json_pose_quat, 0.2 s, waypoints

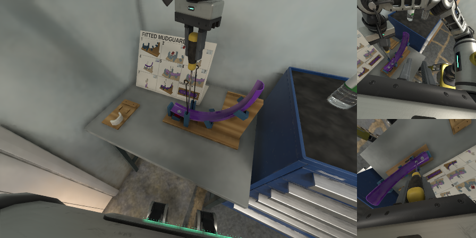R 513 30 1088, 0 0 -100, 57 82 0, 29. L 343 144 1260, 5 -78 -63, -99 -11 6, 25. Base. Head 9 51. Camera 115 12 1264, 62 10 -78, 16 -99 0
{"right": {"position": [0.513, 0.030, 1.088], "rotation": [0.001, -0.299, -0.954, -0.001], "gripper": 0.029}, "left": {"position": [0.343, 0.144, 1.260], "rotation": [0.307, 0.680, -0.592, 0.305], "gripper": 0.025}, "base": [0.000, 0.000, 0.000], "head": [0.159, 0.892]}

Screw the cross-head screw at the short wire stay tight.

{"right": {"position": [0.513, 0.030, 1.089], "rotation": [-0.001, -0.059, -0.998, -0.002], "gripper": 0.019}}
